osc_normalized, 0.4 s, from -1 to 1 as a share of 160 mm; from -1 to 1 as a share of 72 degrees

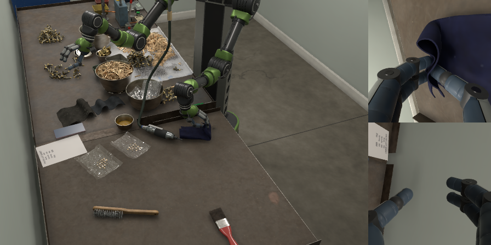R 827 -408 354, 89 -22 -39, 38 -9 92, 45, tips 0 -32 145, 12 31 146, -12 31 146. L 627 225 47, -21 71 -67, 19 -64 -74, 0, tips 0 8 145, 12 -5 148, -12 -5 148. Camera 2031 684 1286, -71 -29 -64, -40 92 2

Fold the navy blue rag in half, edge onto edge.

[0.000, 0.000, 0.000, 0.000, 0.000, 0.000, 0.28, 0.000, 0.000, 0.000, 0.000, 0.000, 0.000, 0.000, 0.000, 0.000, -0.061, 0.042, -0.005, -0.004, -0.001, -0.171, 1.00, 0.000, 0.000, 0.000, 0.000, 0.000, 0.000, 0.000, 0.000, 0.000]
